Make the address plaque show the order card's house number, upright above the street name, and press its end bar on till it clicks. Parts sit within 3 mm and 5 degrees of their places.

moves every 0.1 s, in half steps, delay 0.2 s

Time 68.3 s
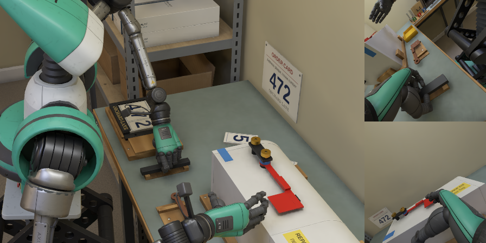C534 R531733512519528594598490483096t515488623i521606624m504606625r487607622l472604602e421760465 L486791615500600501466499594009t518470607i518436608m506457574r490460566l479461560e448676676

Lt501488495i502512494m500500497l501500497
Lt502486494i503514493m500500497r500500497
Lm500500497r500500497l501499497
Lm500500497r500500497
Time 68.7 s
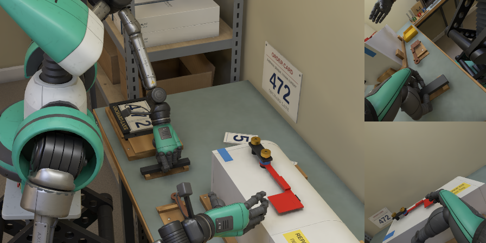C534 R531733512519528594598490483096t515488623i521606624m504606625r487607622l472604602e421760465 L486791615500600501466499594008t517470606i518437608m506456571r490460563l479461557e448676676

Lm500500497r500500497l500500498
Lm500500497r500500497l500500498
hold
Lm500500497r500499498l500499498
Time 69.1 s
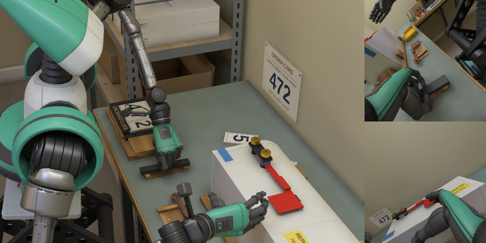C534 R531733512519528594598490483096t515488623i521606624m504606625r487607622l472604602e421760465 L486791615500600501466499594008t518470606i520437608m506456567r490460560l479460554e448676676

hold
hold
L501492502m500499499r499499499l500499499
L499478503
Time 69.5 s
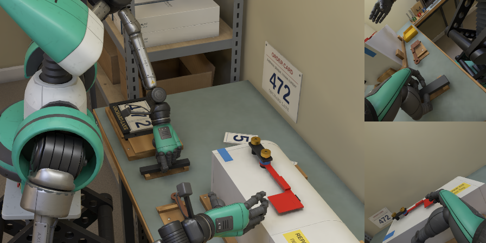C534 R531733512519528594598490483096t515488623i521606624m504606625r487607622l472604602e421760465 L486791615500600501466499594008t518470606i520437608m506456564r490459558l479459552e448676676

L497458511
L490442525t501486493m500499499r500499499
L483434547
L476440566e404462511
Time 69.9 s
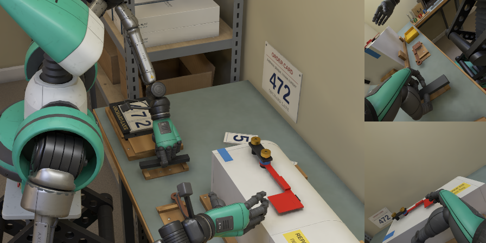C534 R531733512519528594598490484096t515488623i521606624m504606625r487607622l472604602e421760465 L485784617500600501466499594008t518470607i520437608m506455563r490458557l478458552e442670676

L468460586e399480514
L463482598501500502500e409494511
L459498604
L461504603501498502500
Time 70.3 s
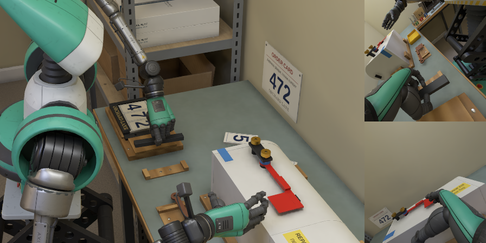C534 R531733512519528594598490484096t515488623i521606624m504606625r487607622l472604602e421760465 L479775633501600501465499594009t518470607i520437608m506455562r490458556l478458551e422665679

L464516593
L470530578
L477534557
L485530537
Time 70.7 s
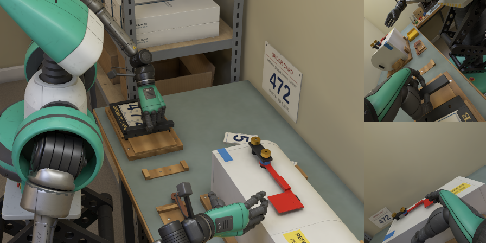C534 R531733512519528594598490484096t515488623i521606624m504606625r487607622l472604602e421760465 L472778652500600501465500593009t518470607i520437608m506455562r490458556l478458551e412667680

L493516517
L496506506
hold
hold
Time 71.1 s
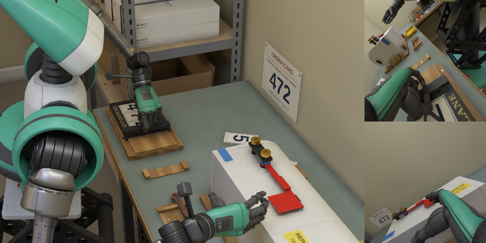C534 R531733512519528594598490483096t515488623i521606624m504606625r487607622l472604602e421760465 L470782657500600501465499594009t518470607i520437608m506455562r490458556l478458551e412670681

L501504502
L503510501t502485492i501515491r500499499
L504514503500498500500
L504512503
L501510502500498500500i503515492
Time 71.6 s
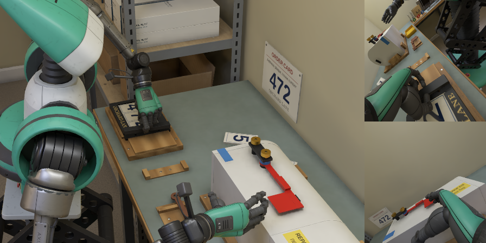C534 R531733512519528594598490483096t515488623i521606624m504606625r487607622l472604602e421760465 L470784657500600501465499594009t519470607i518437608m506455562r490458556l478458551e413672682

L501508502
L499504503
L498502505
L496502509
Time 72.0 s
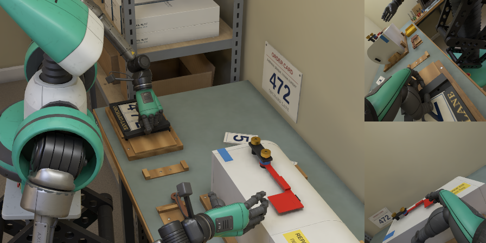C534 R531733512519528594598490483096t515488623i521606624m504606625r487607622l472604602e421760465 L470786658500600501463499593009t519470607i518437608m506455562r490457556l478458551e413673682

L497502511
L496502509
hold
L498504505
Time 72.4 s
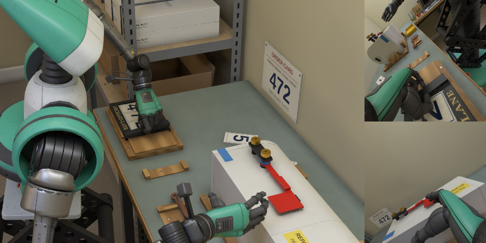C534 R531733512519528594598490483096t515488623i521606624m504606625r487607622l472604602e421760465 L470786659500600501464499593009t519470607i518437608m506455562r490457556l478458551e413673682

L499506503
L499508503
L501510502
hold
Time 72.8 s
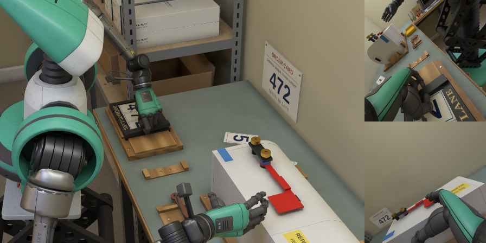C534 R531733512519528594598490483096t515488623i521606624m504606625r487607622l472604602e421760465 L470786659500600501464499593009t519470607i518437608m506455562r490457556l478458551e413673682

hold
L500500500
L499494498500500500500
L502494495
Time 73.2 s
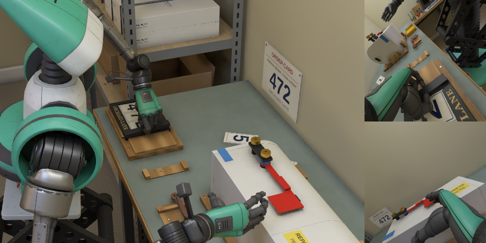C534 R531733512519528594598490483096t515488623i521606624m504606625r487607622l472604602e421760465 L470786659500600501464499593009t519470606i518437608m506455562r490457556l478458551e413673682

L503494492
L503498492
L500502496
L500504500
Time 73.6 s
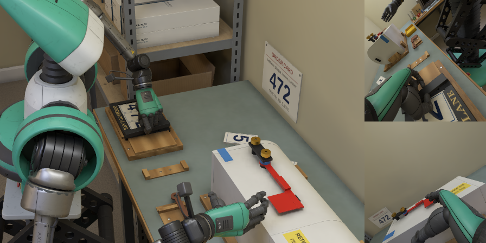C534 R531733512519528594598490483096t515488623i521606624m504606625r487607622l472604602e421760465 L470785658500600501464499593009t519470607i518437608m506455562r490457556l478458551e413672682

L499506503
hold
L498502505
L497502508
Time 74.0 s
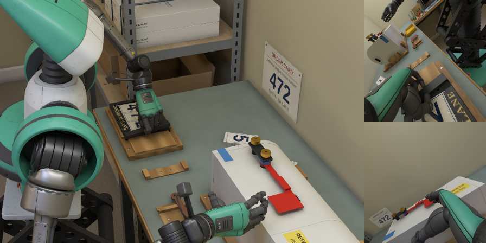C534 R531733512519528594598490484096t515488623i521606624m504606625r487607622l472604602e421760465 L470786658500600501464499593009t520470607i518437608m506455562r490457556l478458551e413673682

L497502511
L496502509t499485492
hold
L498504505
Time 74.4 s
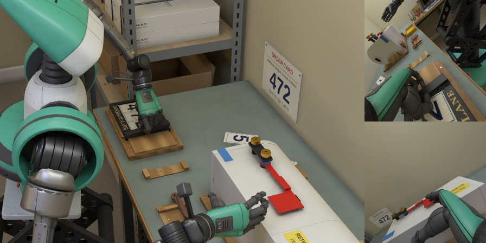C534 R531733512519528594598490483096t515488623i521606624m504606625r487607622l472604602e421760465 L470786658500600501464499593009t519470607i518437608m506455562r490457556l478458551e413673682

L499506503
L500508500
L500510500
hold
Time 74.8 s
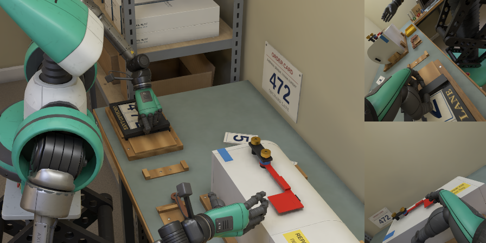C534 R531733512519528594598490483096t515488623i521606624m504606625r487607622l472604602e421760465 L470786659500600501464499593009t519470606i518437608m506455562r490457556l478458551e412673682

hold
L499500498
L496492497
hold
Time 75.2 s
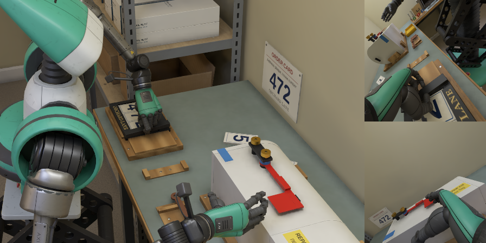C534 R531733512519528594598490484096t515488623i521606624m504606625r487607622l472604602e421760465 L470786659500600501464499593009t519470606i518437608m506455562r490457556l478458551e413673682

hold
L499498503
L500500504
L499502503
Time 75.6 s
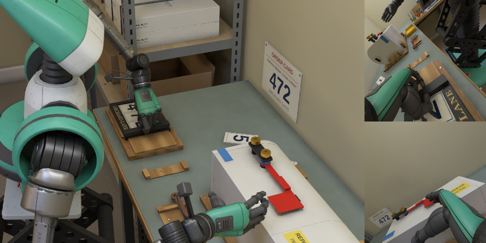C534 R531733512519528594598490483096t515488623i521606624m504606625r487607622l472604602e421760465 L469785659500600501464499593009t518470607i518437608m506455562r490457556l478458551e412672682

L500504500
L499504498
L501504497t501485493i503516491
hold
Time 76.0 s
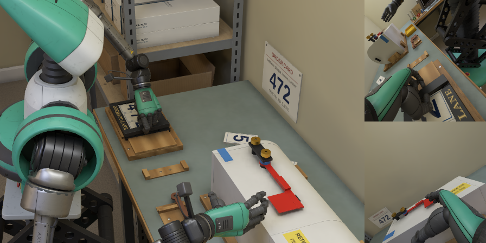C534 R531733512519528594598490483096t515488623i521606624m504606625r487607622l472604602e421760465 L469786659500600501464499593009t518470607i518437608m506455562r490457556l478458551e412672682

hold
L500500500
hold
hold
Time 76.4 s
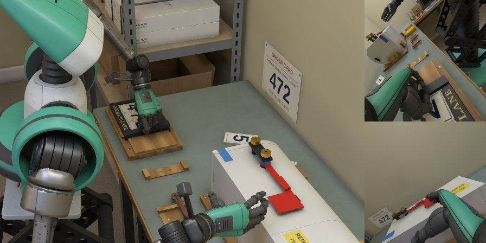C534 R531733512519528594598490484096t515488623i521606624m504606625r487607622l472604602e421760465 L469786659500600501464499593009t518470607i518437608m506455562r490457556l478458551e412673682

L500498500
L501496497501500502500
L500496500
hold
L499502503
hold
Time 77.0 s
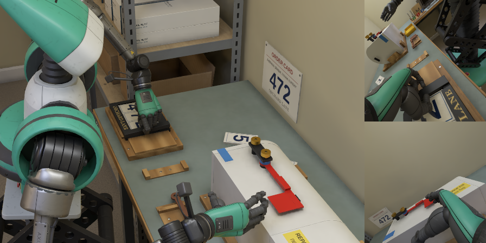C534 R531733512519528594598490483096t515488623i521606624m504606625r487607622l472604602e421760465 L469786659499600502464498593009t518470607i518437608m506455562r490457556l478458551e413672682

L498502501
L500502500
L499504498
L501504497
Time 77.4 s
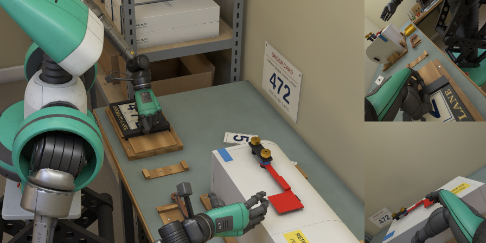C534 R531733512519528594598490483096t515488623i521606624m504606625r487607622l472604602e421760465 L469786659499600502464498593009t517470607i518437608m506455562r490457556l478458551e413673682

hold
hold
Lt502482490i504518488m500500501
L499502498t504473483i506525481
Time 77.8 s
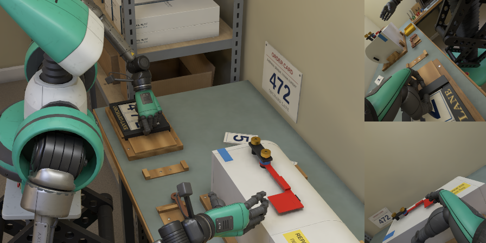C534 R531733512519528594598490483096t515488623i521606624m504606625r487607622l472604602e421760465 L469787659499600502464498593009t518470607i518437608m506455562r490457556l478458551e413673683

L499510498t504472482i507526480
L499518498t504471481i507527479
L499524498t504471482
L499530498t504471482i507528481m500500499
L499534498
hold
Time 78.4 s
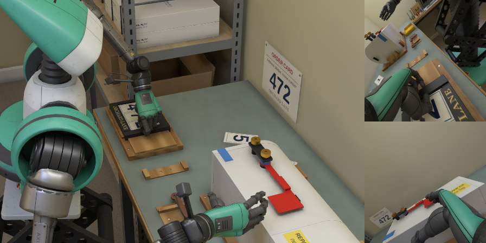C534 R530733512519528594598490484096t515488623i521606624m504606625r487607622l472604602e421760465 L469788659500600502464498593009t517470606i518436607m506455563r490457556l478458551e413674683

L498522496t504472484i506528483
L498510496
L498502496
L498494496
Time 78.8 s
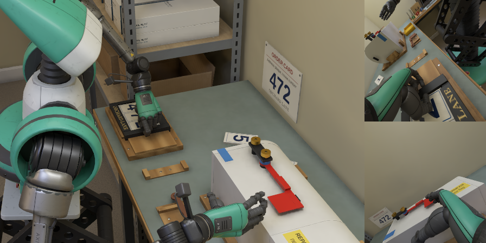C534 R530733512519528594598490483096t515488623i521606624m504606625r487607622l472604602e421760465 L469788659500600502464498593009t518470605i518436606m506455562r490457556l478458551e413674683

L498494496
Lt504471481i506528480
hold
hold
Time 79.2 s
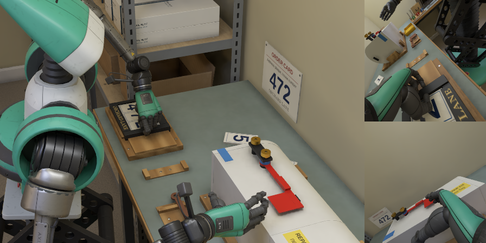C534 R531733512519528594598490483096t515488623i521606624m504606625r487607622l472604602e421760465 L469787659499600502464498593009t518470607i518437608m506455562r490457556l478458551e413673683

hold
hold
L498496496
hold
L499498498
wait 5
Lt503474482i505526481
Lt501487493i502513493
L498498496t500501500i499500500
Lt500501500i500499500
Lt500502500i500498500
Lt500502500i500497500
